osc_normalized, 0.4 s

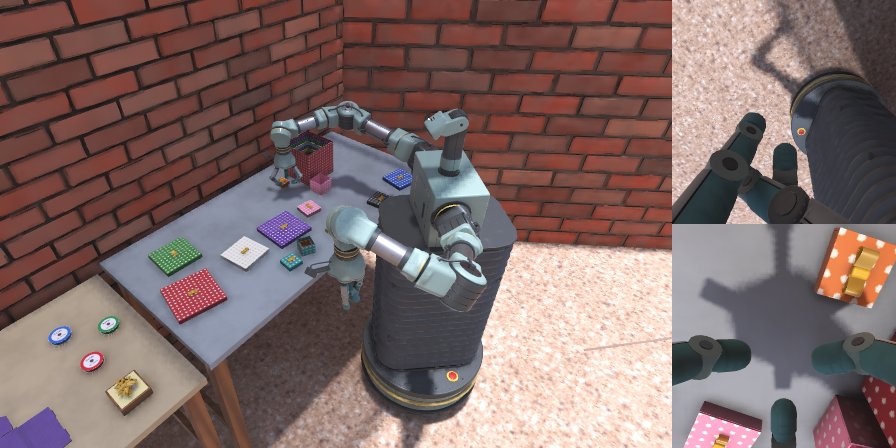R 567 -406 879, -2 0 -100, -84 -54 1, 43, tips 0 -31 134, 24 14 133, -25 14 133. L 402 421 1085, 0 0 -100, 69 -72 0, 32, tips 0 -34 130, 16 -14 157, -15 -7 155. Base. Camera 487 1148 1936, -6 -76 -64, -100 9 -1

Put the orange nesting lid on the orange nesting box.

[0.090, -0.331, -0.014, 0.009, -0.014, 0.272, 0.44, 0.000, -0.019, 0.010, -0.002, -0.009, -0.001, 0.006, -0.006, 0.000, 0.001, -0.003, 0.001, 0.000, 0.000, 0.000, 0.54, 0.000, 0.000, 0.000, 0.000, 0.000, 0.000, 0.000, 0.000, 0.000, 0.000, 0.000, 0.000]
